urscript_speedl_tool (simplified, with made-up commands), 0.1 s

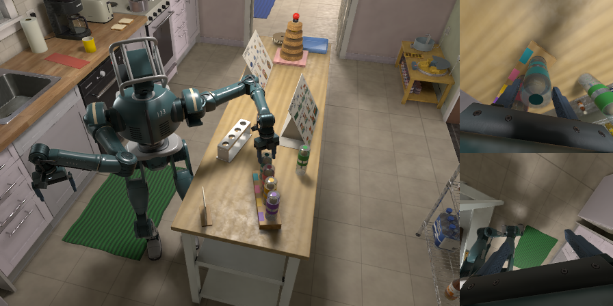R -682 1043 914, -1 100 0, -90 -1 -43, 110. L 174 1134 1210, 6 99 -14, 91 0 42, 63. Base. Camera 1297, 0 67 74, 100 0 0

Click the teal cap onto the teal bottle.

right: speedl(in_tool([0.000, 0.000, 0.000, 0.00, 0.00, 0.00]), a=5)
right: rq_move(0)
left: speedl(in_tool([0.005, -0.024, -0.157, 0.00, 0.00, 0.00]), a=5)
left: rq_move(109)
set_base([0.000, 0.000, 0.00])
